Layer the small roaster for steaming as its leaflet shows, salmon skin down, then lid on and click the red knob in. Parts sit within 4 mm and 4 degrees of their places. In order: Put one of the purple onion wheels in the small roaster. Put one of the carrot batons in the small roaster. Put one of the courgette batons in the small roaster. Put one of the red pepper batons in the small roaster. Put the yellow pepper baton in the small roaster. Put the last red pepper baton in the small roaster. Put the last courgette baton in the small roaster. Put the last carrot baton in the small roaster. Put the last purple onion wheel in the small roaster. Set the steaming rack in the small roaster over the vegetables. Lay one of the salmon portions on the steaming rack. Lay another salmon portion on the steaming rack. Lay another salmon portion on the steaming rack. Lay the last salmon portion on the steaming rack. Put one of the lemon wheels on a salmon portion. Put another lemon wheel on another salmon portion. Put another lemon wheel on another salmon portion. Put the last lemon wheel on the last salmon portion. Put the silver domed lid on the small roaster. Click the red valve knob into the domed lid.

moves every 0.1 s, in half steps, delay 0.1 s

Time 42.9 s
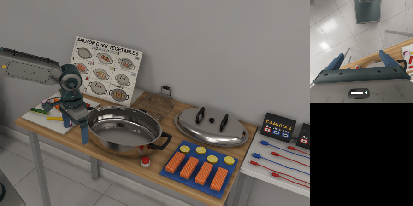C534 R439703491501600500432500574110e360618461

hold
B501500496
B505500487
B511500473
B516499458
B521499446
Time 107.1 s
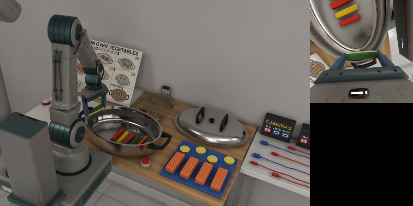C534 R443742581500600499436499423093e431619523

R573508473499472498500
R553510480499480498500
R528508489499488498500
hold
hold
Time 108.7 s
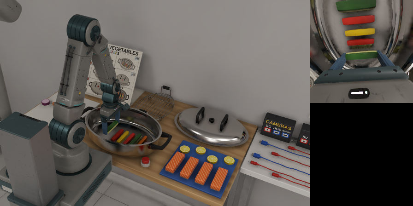C534 R459762575499600500455500411093e444624538

R499532498500500500513
R500516500
hold
hold
hold
hold
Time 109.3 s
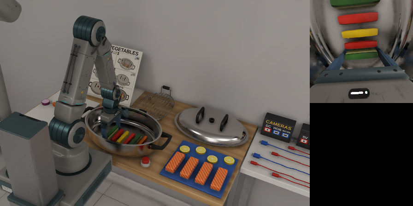C534 R459768575499600500455500411106e447628546

R500480500
R500456500
R496428502
R492412506
R475406518
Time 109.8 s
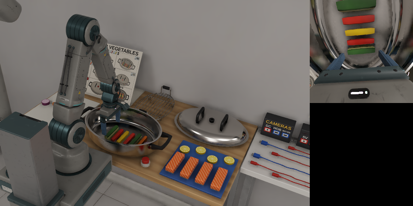C534 R459758575500600500455500411106e443624538

R456414529
R431444542
R415476554500496500500
R407498560500484500500
R405502561498472501500
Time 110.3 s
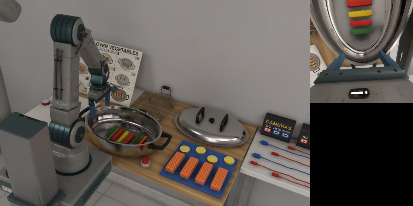C534 R444743585500600500457500410106e433619526

R407502560498458501500
R407502560501446502503
R404504559501440502500
R404504559501440502500
R405506561500440500500
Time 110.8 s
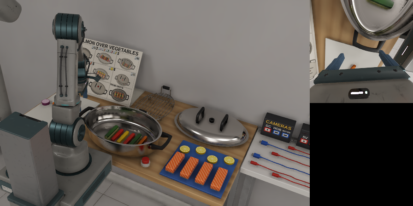C534 R419744599500600499497499400109e430622538

R407510560500438500500
R407516560501438502500
R409520557501440502500
R415530554501444502500
R423538548501448502500
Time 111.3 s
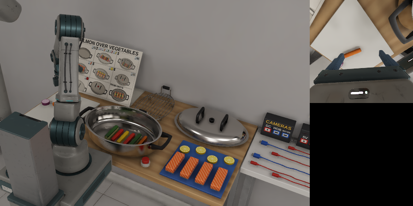C534 R395747614501600499549499413109e427630555

R445544534501458502500
R471542518503470501500
R490526507
R499510503500496500500
R500500500500500500500
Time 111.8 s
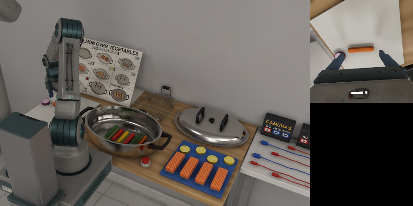C534 R385756620500600500571500429109e423638567

R502500499
hold
hold
R500500500
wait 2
R500512500
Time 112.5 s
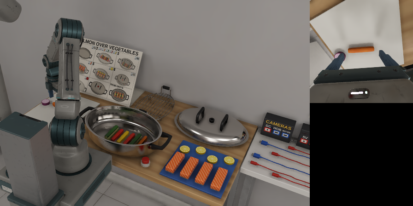C534 R385756620500600500571500429109e423639568

R501526502
R500538500500502500500
R500542500
R497538499
R500528500
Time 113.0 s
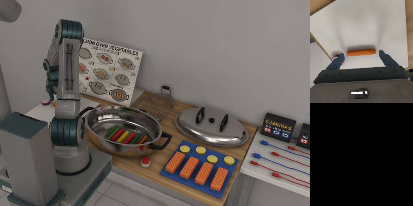C534 R385763620500600500570500429109e422642571

R500514500
R502504499
hold
R500500500500500500481
hold
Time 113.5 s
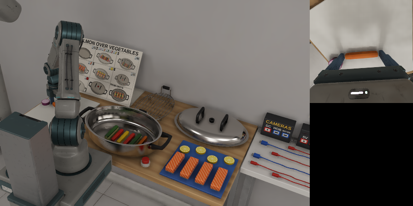C534 R385767620500600500570500429109e422644573

hold
hold
hold
hold
R502478499e498486486
R504454498500502500500
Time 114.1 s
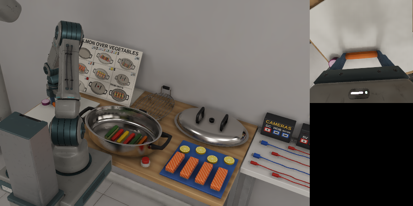C534 R385766620500600500570500429093e421644573

R516426491500516500500
R532414479500532500500
R556418463500544500500
R576432450500546500500
R591454443500548500500
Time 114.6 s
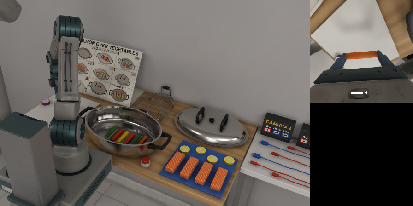C534 R393748615500600500552500415093e425633560

R596468441498550501500
R597482438498550501500
R599490437498550501500
R600496435499550498500
R600498435499550498500
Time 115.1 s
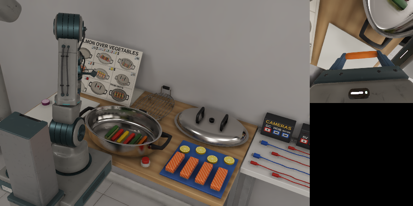C534 R418742600499600500511500401093e430623540

R598500435499548498500
R599502437500548500500
R595504439498546501500
R590506441498542501500
R573510453499534498500
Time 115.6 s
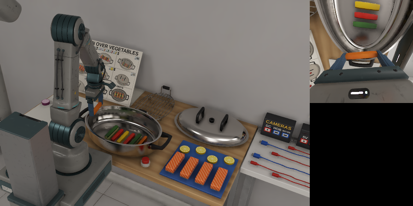C534 R443743585499600500469500405093e432619527

R553512467499524498500
R527508481499514498500
hold
R500500500
hold
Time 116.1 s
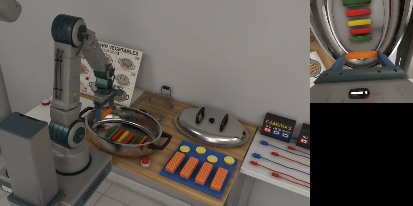C534 R452744579500600500455500411093e434619525

hold
hold
hold
R502520499
R502542499
R501568497498500501500
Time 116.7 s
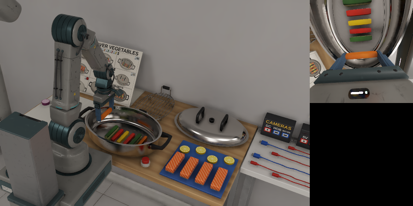C534 R452746579500600500455500411093e435619526

R500582500
R499580498
R499566498
R499546498
R500530500500500500513
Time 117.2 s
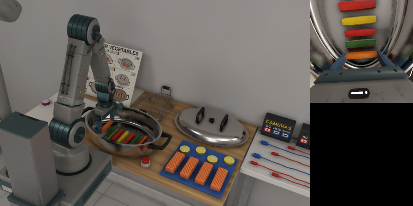C534 R452764579499600499455499411093e443626543

R500514500
R500504500
R500500500
hold
hold
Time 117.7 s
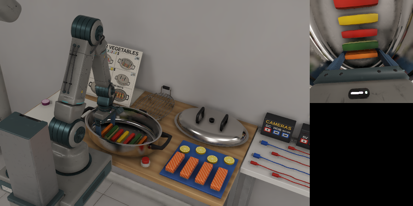C534 R452768579499600499455499411106e445628547

R500478500
R500452500
R498422501
R493404503500500500497
R474400516
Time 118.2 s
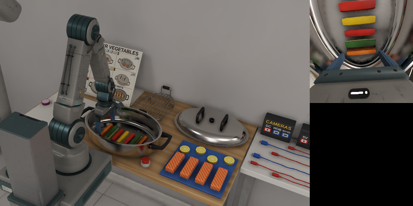C534 R452760579499600499455499411106e441624539

R454410530500500500493
R429444546
R410476559500500500493
R402496565
R399500564500500500493
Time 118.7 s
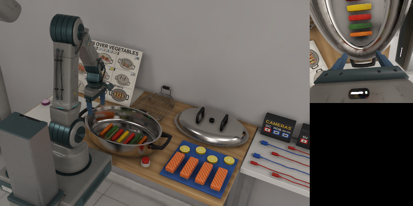C534 R439741587500600500455500411089e432619527

R399502564
R399502564500500500493
R399502564
R399502564500500500493
R399502564
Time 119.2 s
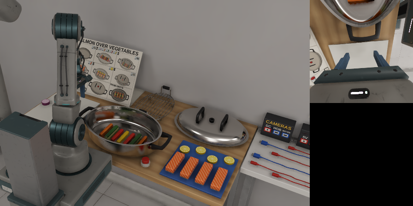C534 R413742603500600499455500411075e429623541

R402502565502500499494e463528559
R401502563e458532557
R401506563
R401514563
R403526562
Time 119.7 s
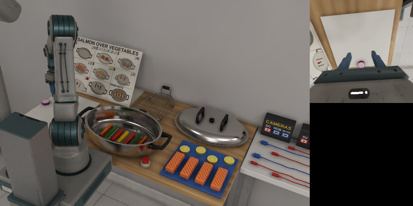C534 R387742618501600500455500411062e419631556

R411540556
R425554548503500501497
R453558532503500501497
R477552517
R494532505
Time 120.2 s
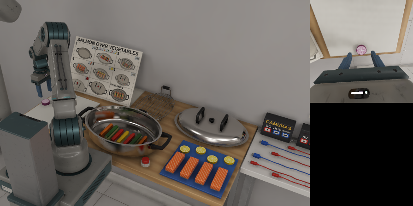C534 R366753631501600500455500411059e408644572

hold
R502500499500500500500
hold
R502500499
hold
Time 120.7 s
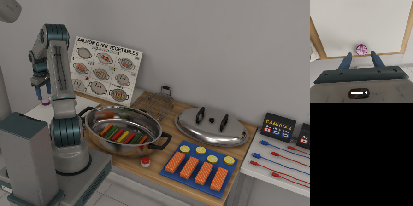C534 R365757632501600500455501411059e407647574

hold
hold
R500522500
R499542498
R499552498
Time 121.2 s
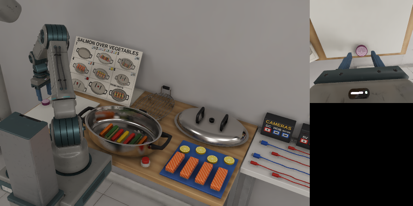C534 R366759631501600500455500411059e407647574

R500542500
R500526500
hold
hold
R500498500501500502477
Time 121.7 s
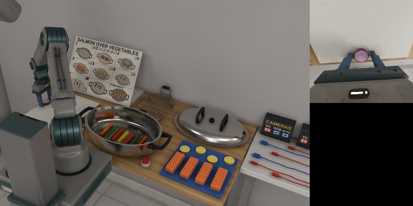C534 R365767631501600500455500411059e405651578

hold
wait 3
R502500499
hold
hold
hold
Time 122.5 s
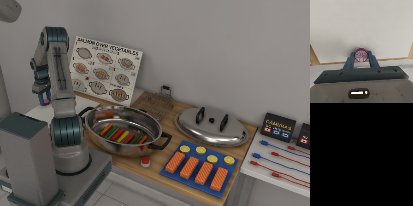C534 R365767631500600500455500411040e405651577

R500478500
R504454498
R519426489
R538414476
R559418462498500501500
R578434449
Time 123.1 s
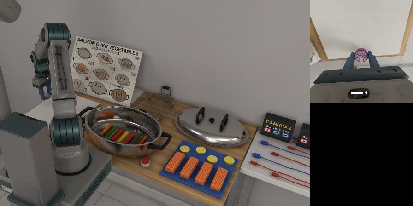C534 R369754629500600501455501411040e410643571

R592454442
R595468439
R599480437
R601486436
R601492436
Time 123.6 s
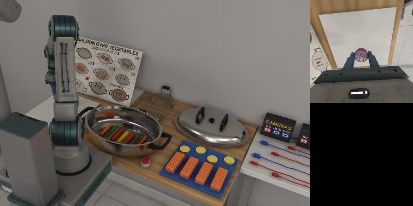C534 R391743615500600500455500411040e422629554

R600496435
R600500435
R601500436
R601500436
R599500437
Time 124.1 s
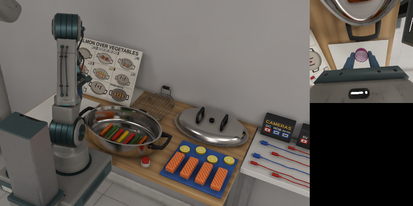C534 R417742600500600500455500411040e430622538

R596504436
R592506440
R573508453
R553510467
R527508483
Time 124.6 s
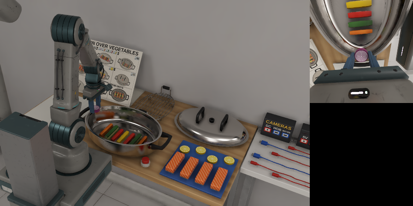C534 R441743585500600500455500411040e432620527

R510504493
hold
hold
hold
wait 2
R500520500
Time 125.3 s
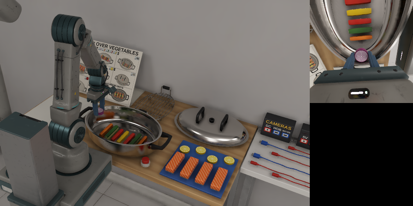C534 R445744583500600500455500411040e433620526

R499542498501500502500
R499570498
R499582498
R499582498
R500568500502500499500
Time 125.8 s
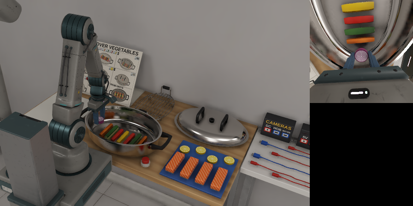C534 R444759583499600500455499411040e438623537

R500548500
R499530498502500499512
R499514498
R500506500
hold
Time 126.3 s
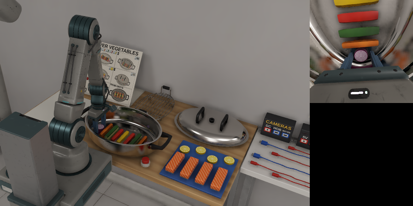C534 R444768583500600501455501411052e442628549

hold
hold
R500476500
R503452501
R513422505
R528410509498500501494
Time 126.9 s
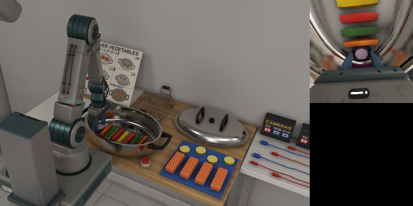C534 R444764583500600501455501411052e441626544

R554410517
R579424523498500501490
R599448529
R610468533500500500490
R613484536e539516533
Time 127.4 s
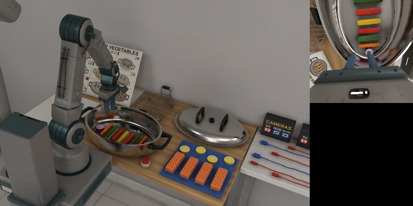C534 R459744588500600500455500411036e440621531

R615492535499500498497
R612498534
R606500530
R588502524
R563500517
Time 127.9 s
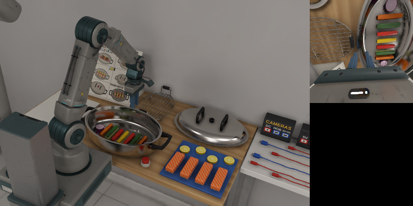C534 R488742597500600500455499411023e452627540

R534500511
hold
hold
hold
hold
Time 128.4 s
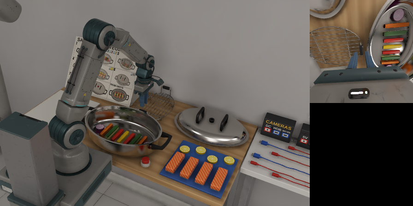C534 R496742599500600500455500411023e457629543

hold
R500506504500502500500
R501514511
R501522511
R501526506
R498526501
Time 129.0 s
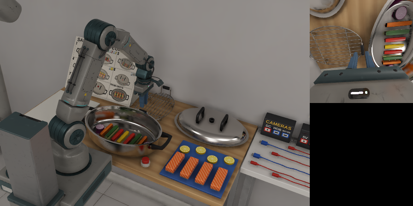C534 R496744601500600500454500411023e458631545

R499524498
R498518496
R498512495
R498512496
R499516498
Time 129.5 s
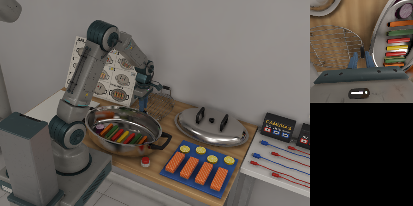C534 R496749601500600500454500411023e459632547

R500520500
R500520500
hold
hold
R500500500
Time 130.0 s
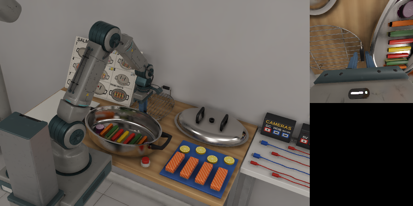C534 R496754600500600500454500411023e461634548

R500500500500500500477
hold
hold
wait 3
R500478500
R500454500
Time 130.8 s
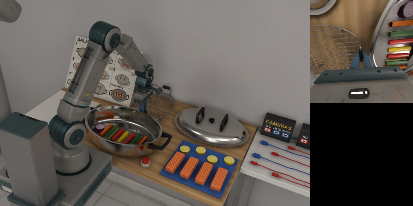C534 R496754600500600500454500411011e461634548

R501422502
R497404497
R481398487
R463410473502506499500
R451436465502522499500
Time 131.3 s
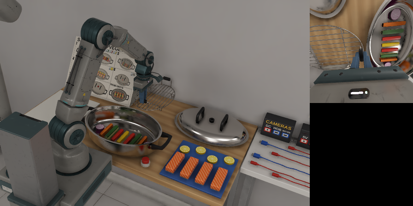C534 R494735599500600499454499411011e454627540

R447460465502540499500
R447478467502550499500
R446484470500552500500
R446488470500552500500
R445490470500552500500
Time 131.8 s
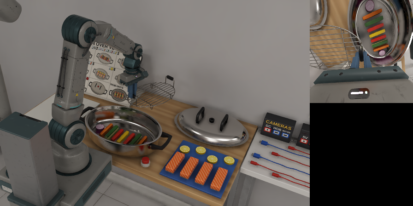C534 R481725590500600499427500431011e441621528

R445492472502550499500
R444494475502550499500
R443496477502550499500
R441498481500552500500
R440500484500552500500
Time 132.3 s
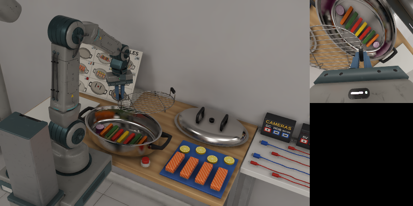C534 R467724583499600500404499471011e432618518

R440502488499552498500
R440504494499550498500
R438508500499550498500
R443516506500550500500
R450524512501546497500
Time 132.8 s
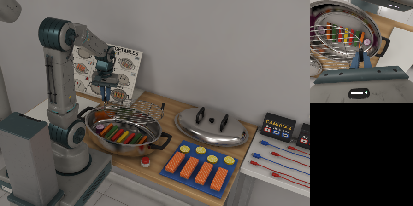C534 R452725580499600499401499517012e427618512

R467528511501538497500
R484528507499528498500
R495516502500514500500
hold
R500498500
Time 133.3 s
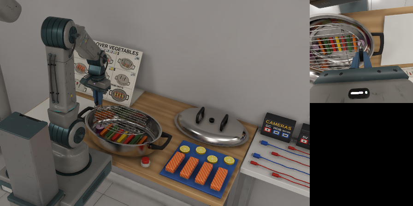C534 R444731582499600500411499546011e428618516

hold
R503500501498500496500
hold
hold
R502518499498500496500
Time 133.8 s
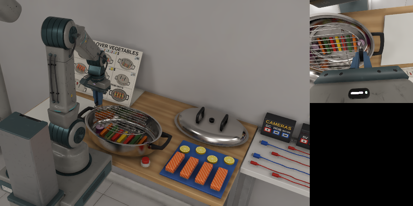C534 R444731582500600500411499545011e428618516

R503540501498500495500
R503564501496500495500
R502574499
R501570497
R502556499
